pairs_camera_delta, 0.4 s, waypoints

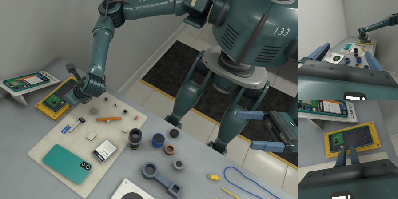R -301 -13 860, -61 14 78, 54 -65 54, 15. L 259 77 593, -100 -6 0, 3 -55 84, 110. Base. Camera 773, 11 -58 -81

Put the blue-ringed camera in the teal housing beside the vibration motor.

R: position x=+115 y=-10 z=+28 rotation rx=-0.4 ry=+1.1 rz=+1.1 grip=+7 | L: position x=+0 y=+0 z=+0 | base forward=+0 left=+0 turn_left=+0.0
